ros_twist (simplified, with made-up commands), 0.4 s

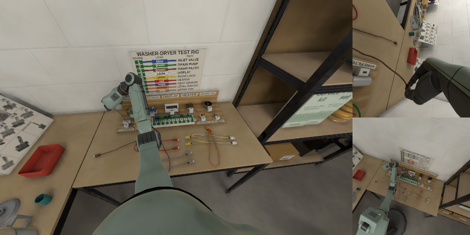R 781 207 1020, 60 42 -69, -63 77 -7, 3, tips 20 40 148, 22 70 150, 8 54 76, -13 52 67. Base. Head -17 46. Camera 107 -24 1516, 67 -20 -72, -29 -96 0

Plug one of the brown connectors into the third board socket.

twist: {linear: {x: 0.050, y: -0.236, z: 0.035}, angular: {x: -0.13, y: 0.50, z: -1.14}}
gripper: {position: 0.000}
thumb: {thumb_x: 0.003, thumb_y: 0.007, thumb_z: -0.003}
index: {index_x: 0.001, index_y: -0.007, index_z: -0.002}
middle: {middle_x: 0.000, middle_y: 0.000, middle_z: 0.000}
ring: {ring_x: 0.000, ring_y: 0.000, ring_z: 0.000}
cmd_vel: {linear: {x: 0.000, y: 0.000}, angular: {z: 0.000}}
head: {pan: 0.00, tilt: 0.00}
